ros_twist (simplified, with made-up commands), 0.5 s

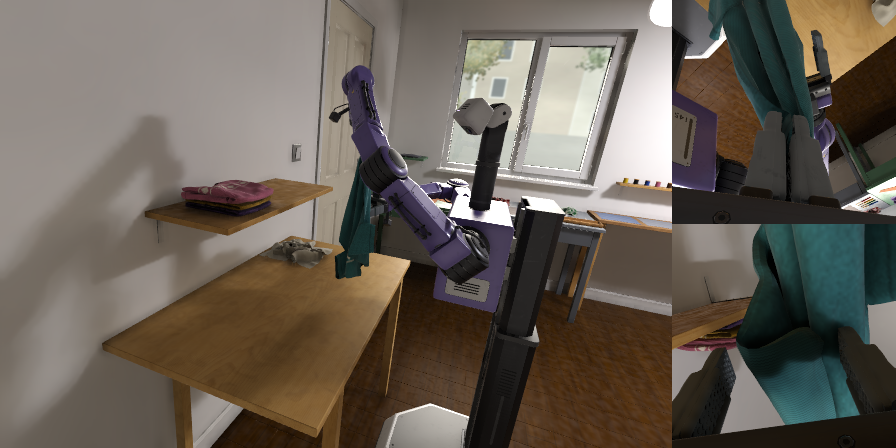R 435 -71 314, 42 90 -14, -91 42 0, 79. L 424 2 532, -6 -37 -93, 62 -74 25, 7. Base. Camera 73 1133 638, 34 -90 -29, -93 -37 7

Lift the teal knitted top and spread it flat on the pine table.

right_twist: {linear: {x: 0.006, y: 0.015, z: -0.003}, angular: {x: 0.00, y: 0.00, z: 0.00}}
right_gripper: {position: 0.079}
left_twist: {linear: {x: 0.000, y: 0.000, z: 0.000}, angular: {x: 0.00, y: 0.00, z: 0.00}}
left_gripper: {position: 0.005}
cmd_vel: {linear: {x: 0.000, y: 0.000}, angular: {z: 0.000}}
